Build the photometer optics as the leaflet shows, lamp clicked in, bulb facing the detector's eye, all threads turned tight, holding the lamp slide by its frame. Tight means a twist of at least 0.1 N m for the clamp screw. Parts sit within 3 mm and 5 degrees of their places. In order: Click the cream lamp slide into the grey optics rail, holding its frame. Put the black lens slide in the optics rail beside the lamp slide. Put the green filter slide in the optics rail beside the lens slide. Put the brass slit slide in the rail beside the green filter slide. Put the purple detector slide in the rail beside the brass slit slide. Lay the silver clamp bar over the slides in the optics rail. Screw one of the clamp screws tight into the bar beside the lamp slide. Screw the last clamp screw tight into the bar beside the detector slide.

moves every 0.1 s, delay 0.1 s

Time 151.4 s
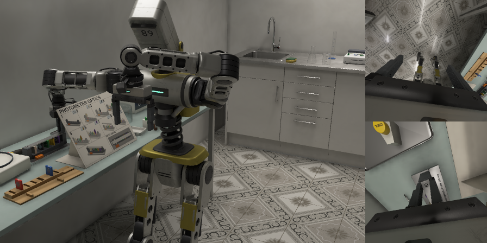C519 R349692768500600500579500439019e365608704 L469611557500600500411500546110e539569570

R500500500500547500500
R500500500500558500500e500505498
R500500500500558500500
R500500500500558500500
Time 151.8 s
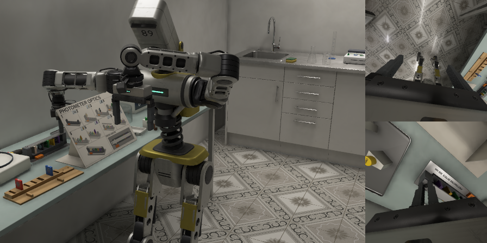C519 R349692767500600500526500403009e365608703 L469611557500600500411500546110e539569570

R500500500500559500500
R500500500500559500500
R500500500500558500500
R500500500500558500500
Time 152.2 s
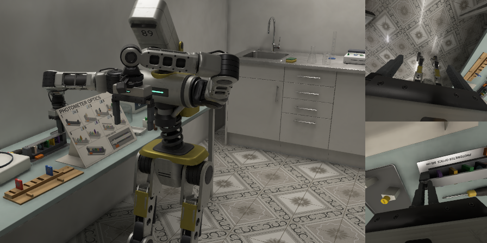C519 R349692767500600500444500417009e365609703 L469611557500600500411500546110e539569570

R500500500500559501500
R500500501500559501500
R500500501500558500500
R500500501500558500500
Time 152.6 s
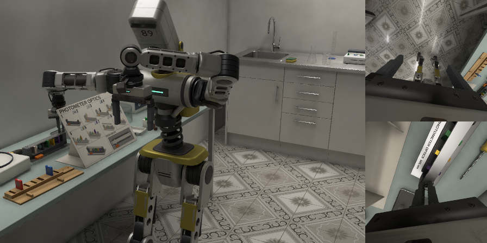C519 R349692767500600500401500488009e365609703 L469611557500600500411500546110e539569570

R500500501500559500500e500505500
R500500500500559500500
R500500500500558500500
R500500500500558500500
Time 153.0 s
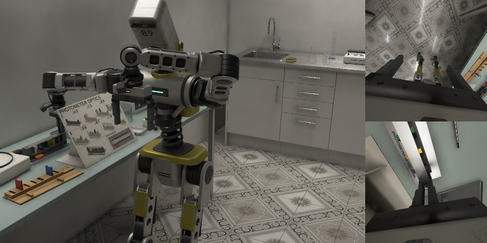C519 R349692767500600500425500567009e365610702 L469611557500600500411500546110e539569570

R500500501500559500500
R500500501500559500500
R500500500500559500500
R500500500500559500500
